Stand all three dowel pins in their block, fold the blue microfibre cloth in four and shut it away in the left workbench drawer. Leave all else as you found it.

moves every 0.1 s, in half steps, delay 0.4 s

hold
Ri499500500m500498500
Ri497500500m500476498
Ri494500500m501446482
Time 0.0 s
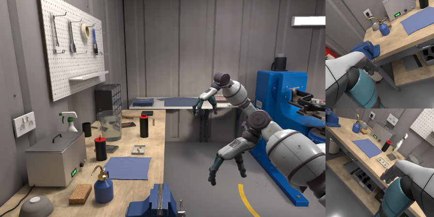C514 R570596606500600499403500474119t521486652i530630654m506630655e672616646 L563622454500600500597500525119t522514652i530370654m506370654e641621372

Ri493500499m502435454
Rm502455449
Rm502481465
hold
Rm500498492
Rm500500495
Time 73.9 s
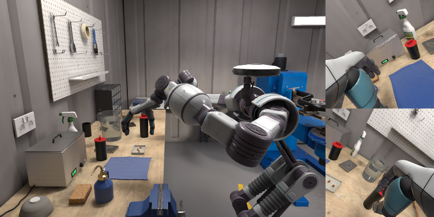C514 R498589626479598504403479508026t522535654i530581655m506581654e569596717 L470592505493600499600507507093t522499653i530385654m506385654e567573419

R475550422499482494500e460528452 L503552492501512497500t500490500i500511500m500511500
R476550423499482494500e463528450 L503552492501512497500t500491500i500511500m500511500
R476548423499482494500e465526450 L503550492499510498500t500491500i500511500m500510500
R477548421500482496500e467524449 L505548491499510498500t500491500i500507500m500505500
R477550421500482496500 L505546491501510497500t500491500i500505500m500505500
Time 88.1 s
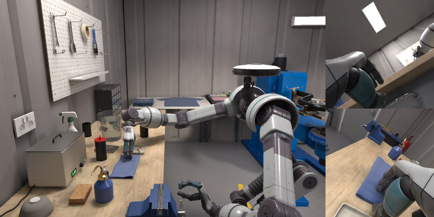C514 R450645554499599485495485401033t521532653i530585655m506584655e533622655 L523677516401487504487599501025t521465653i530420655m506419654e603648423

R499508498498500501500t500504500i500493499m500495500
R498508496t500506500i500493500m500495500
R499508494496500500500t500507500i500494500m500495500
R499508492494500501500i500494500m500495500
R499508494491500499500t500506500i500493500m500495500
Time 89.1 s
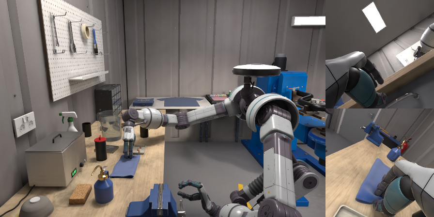C514 R450644553499598481495481402011t521539654i530569656m506572655e533623655 L523677516401487504487599501025t521465653i530420655m506419654e603648423

R499508498498500501500m500494500
Rt501506499i500496499m500499499
Rt502515496i499490497m500497498
Rt503524492i499485494m501494496
Rt504528490i499482492m501491496
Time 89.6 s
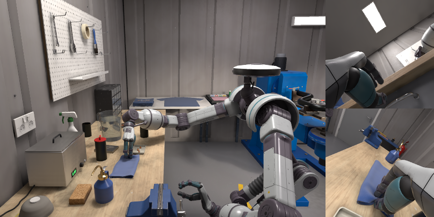C514 R450644552499597477495477403004t520541654i530566656m506566655e534625655 L523677516401487504487599501025t521465653i530420655m506419654e603648423

hold
R498504496
R499488487502500499500
R498470475506500499500
R497452462509500501500
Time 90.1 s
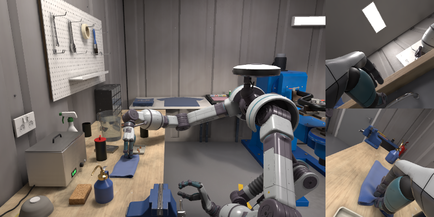C514 R450644552498597476495476403000t520544654i531564655m506564654e535626655 L523677516401487504487599501025t521465653i530420655m506419654e603648423

R500444454511500500500
R498446449514500498500
R497454442517500499500
R498468434517500499500
R497480427520500500500e477444427
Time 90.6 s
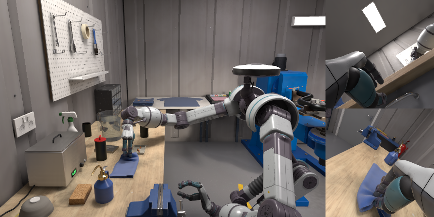C514 R449636545499598482495482402000t521544654i532564655m506563654e530619649 L523677516401487504487599501025t521465653i530420655m506419654e603648423

R496490425520500500500e481444421
R496496425520500500500e487452414
R496508425518500501500e493460412
R497520427516500502500e493456418
R497528432515500500500e499448426
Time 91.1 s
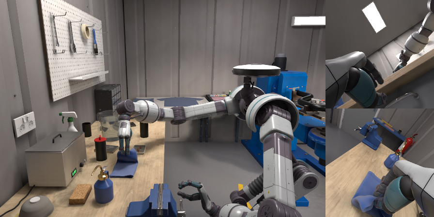C514 R448629530500600496495496400000t521544654i532564655m506563654e524607635 L523678516401487504487599501025t521465653i530420655m506419654e603648423

R498532440513500501500e501452432
R498532449509500501500e505462441
R497532458505500502500e506478449
R497528468505502502500e506484458
R499522477e504492468
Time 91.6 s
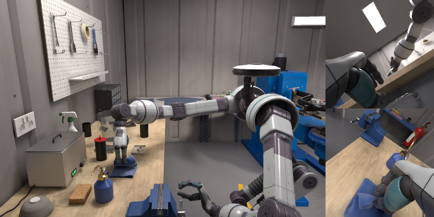C514 R448634512502599512495512401000t520544654i532564655m506563654e522594612 L523678516401487504487599501025t521465653i530420655m506419654e603648423

R499512487e502496484
Re498498496
hold
hold
R500498500
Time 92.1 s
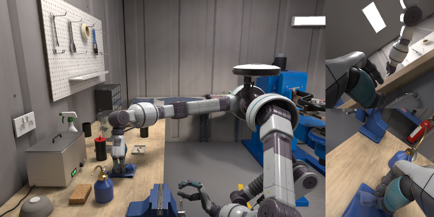C514 R447641503501599517494517402000t520544654i532563655m506563654e523588599 L523677516401487504487599501025t521465653i530420655m506419654e603648424

Rt503524491i497487494m500497497
Rt502509496i498501498m500507499
Rt501492499i499518501m500518500
Rt502485500i500521501m500515500
Rt502482501i500519499m500517501
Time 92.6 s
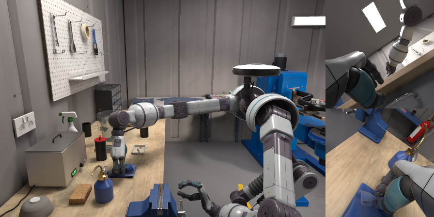C514 R447641503501599517494517402000t520544654i531564655m506563654e523588599 L523677516401487504487599501025t521465653i530420655m506419654e603648423

Rt500490501i500508499m500509501
Rt500497500i500502499
Rt500501500i500499500
R502500490
R505498476e503486472
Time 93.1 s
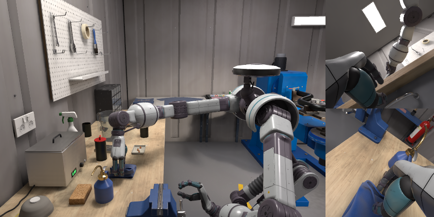C514 R447641503501599517494517402035t522530653i530587655m506584654e523588599 L523677516401487504487599501025t521465653i530420655m506419654e603648423

R508486464e506474463 L490498502
R509466461e507468460 L473498503
R507450482496500500500e500476496 L457496506
R501438522487500501500e485474561 L449494507
R491450560477500501500e475484620 L447496510
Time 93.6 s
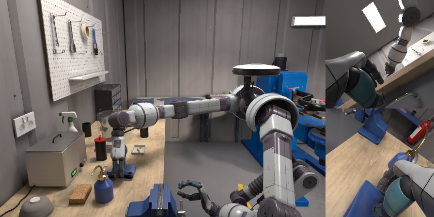C514 R448640499501599517494517402037t522530653i530587654m506586654e524585594 L522677516401487504487599501025t521465653i530420655m506419654e603648424

R484476585468498501500e478508647 L446496510
R484500590465498500500e485534643 L447498508
R485508581468500501500 L445496504
R490508568471500499500 L451498502
R492506558478500499500 L457498501
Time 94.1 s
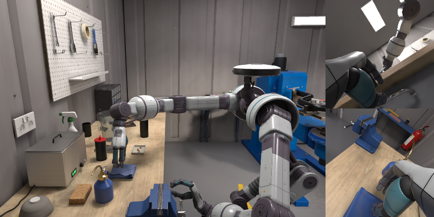C514 R448628503500600506494506400036t522530653i530586654m506587654e522580604 L511676518401487504487599501025t521465653i530420655m506419654e598649426

R493510544482500499500 L463498501
R494516527489500500500 L470498502e483496507
R497520514496500500500 L481502502
R499510503497500499500
hold
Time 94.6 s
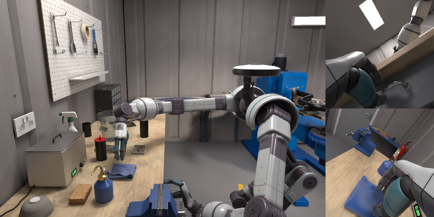C514 R445629520499598481495481402036t522530653i530586654m506587654e522590634 L498676519401487504487599501025t521465653i530420655m506419654e593651429

hold
hold
R511518495 Lt500496500i500505500m500503500
R519538489 Lt500495500i500506500m500505500
R518550490e503522507 Lt500495500i500507500m500505500
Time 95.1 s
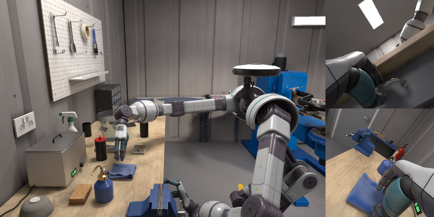C514 R444632523499597477495477403036t522530653i530586654m506587654e523595638 L495676520401487504487599501025t521465653i530420655m506419654e590651431

R511546495 L499500498t500496500i500507500m500505500
R506538498 Lt500496500i500507500m500505500
R504530498 Lt500496500i500507499m500505500
R502516499 Lt500496500i500506499m500505500
R500508500 Lt500495500m500505500
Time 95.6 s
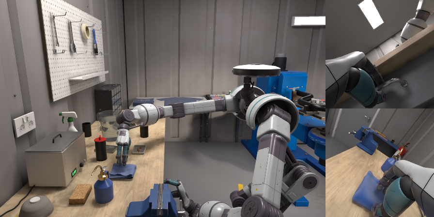C514 R447639521499597477495477403036t522530653i530586654m506587654e523598639 L495676520401487504487599501014t521460653i530426655m506424654e590651431

Rt500499500 Lt499500500m500505500
Lt500495498i500503499m500501499
Rt500500501i500499500m500498500 Lt501486495i500508497m500502498
Rt500503500i500496500m500495500 Lt502478492i500513494m501504497
Rt500504500 Lt502478492i499514494
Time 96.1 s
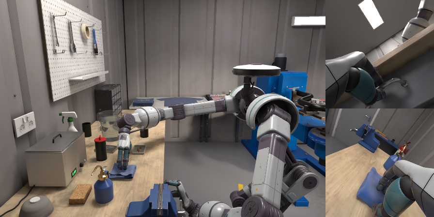C514 R448644521499597477495477403035t521531653i530586654m506587654e524602640 L495676519401487504487599501001t522455654i530435655m506432655e590651431

R499506498t500504500i500496500m500495500 Lt502478492m500504498
R498506496497502499500t500503500i500496500m500495500 Lt502479492
R499506494494502501500t500503500i500496500m500495500 Li500514494
R500506496492500501500t500503500i500495500m500494500
R500506496492500501500t500503500i500495500m500494499
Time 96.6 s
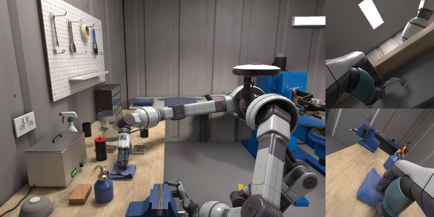C514 R448644521499597477495477403029t521534653i530583654m506583655e524602639 L494676519401487504487599501000t522452652i530437654m506435653e590651431

R500506496489500500500t500503500i500495500m500494499
R500506496489500500500t500503500i500495500m500494499
R500508496489500500500t500504500i500494500m500495500
R500508496491500499500t500504500i500493499m500494499
Rt500499500i500493499m500494499
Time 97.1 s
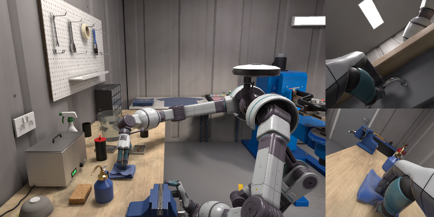C514 R448644519498596472494472404018t521538653i530577655m506576655e524604640 L494676519401487504487599501000t522452652i530437654m506436653e590651431

Rm500493499
R500506496t501505499m500498499
Rt502515496i500491496m500496497
Rt503524493i499485494m500493496
R502506499t503525492i499484493m500492496
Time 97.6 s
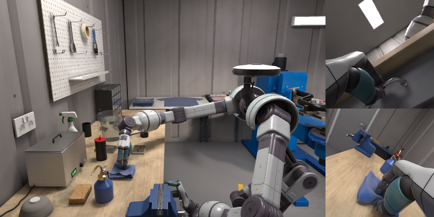C514 R448644519498594465494465406013t521538653i530572655m506571655e526609641 L494676519401487504487599501000t522452652i530437654m506436653e590651431

hold
hold
R501502497 L504498500
R501486491 L518498501
R500466485i500484494m501492496 L535498500
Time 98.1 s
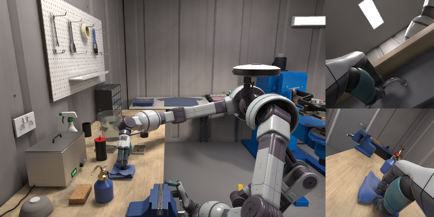C514 R448644518498594465494465406008t521543653i529571655m505570655e526609641 L494676519401487504487599501000t522452652i530437654m506436653e590651431

R503448481 L558500499
R507440482 L581500500
R513436484m501492497 L602500500
R515438485 L608500497
R516444487i499483494 L603500497
R517448488t502522492 L599500497
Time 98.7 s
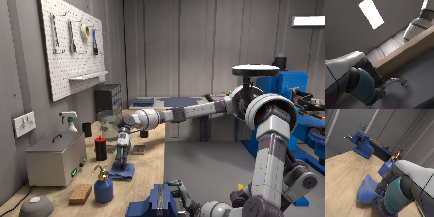C514 R447639516498594465494465406007t522543653i530571655m505570654e525606639 L497676519401487504487599501000t522453653i530436654m506435653e592650430

R519448489m500492496 L599500497
R522452491t502523492 L601500498
R520460491 L603500497
R515470494i498483493m501492496 L601500496
R508484499 L592500495
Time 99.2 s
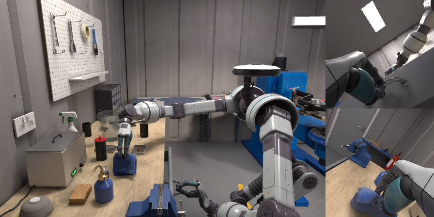C514 R451624512498594465494465406007t522543653i531570655m506569655e523599639 L522676518401488504488599501000t522452652i530437654m506435653e604649424

L584502497
L572502495
L561500495
L550500496
L540500496
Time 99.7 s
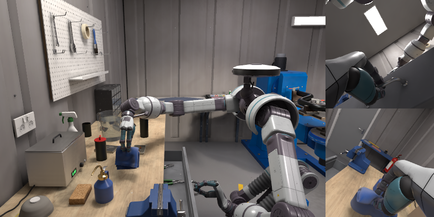C514 R455615511498594465494465406007t522543653i530570655m506569654e523595640 L549676518401488504488599501000t522452652i530437654m506436653e616648420

L524500496
hold
hold
hold
R519500488
